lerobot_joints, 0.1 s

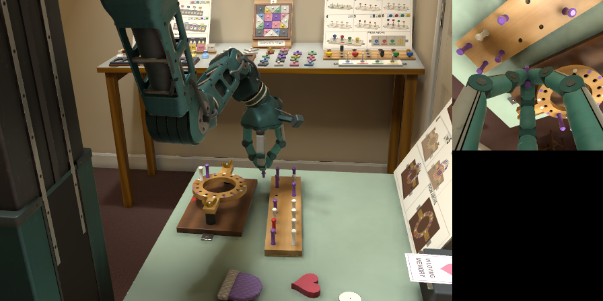R joints -82 14 86 -31 -74 -127, 191 417 97, 0 1 -100, -85 -53 -1, 1, tips 0 -9 151, 7 4 152, -8 4 152. Torso joints 805. Base. Camera 336 -643 595, -19 90 -40, 98 19 -5
{"j1.pos": -82.5, "j2.pos": 14.2, "j3.pos": 85.7, "j4.pos": -31.2, "j5.pos": -74.0, "j6.pos": -127.4, "grip.pos": 1, "thumb_x.pos": 0.0, "thumb_y.pos": -8.9, "thumb_z.pos": 151.2, "index_x.pos": 7.4, "index_y.pos": 4.3, "index_z.pos": 151.6, "middle_x.pos": -7.7, "middle_y.pos": 4.5, "middle_z.pos": 151.6, "t1.pos": 804.7, "forward.pos": 0.0, "left.pos": 0.0, "turn_left.pos": 0.0}

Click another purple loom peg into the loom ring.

{"j1.pos": -89.1, "j2.pos": 14.0, "j3.pos": 89.0, "j4.pos": -31.3, "j5.pos": -78.1, "j6.pos": -127.4, "grip.pos": 10, "thumb_x.pos": 0.0, "thumb_y.pos": 9.8, "thumb_z.pos": 139.4, "index_x.pos": -16.1, "index_y.pos": -9.1, "index_z.pos": 133.3, "middle_x.pos": 16.6, "middle_y.pos": -9.1, "middle_z.pos": 132.5, "t1.pos": 804.7, "forward.pos": 0.0, "left.pos": 0.0, "turn_left.pos": 0.0}
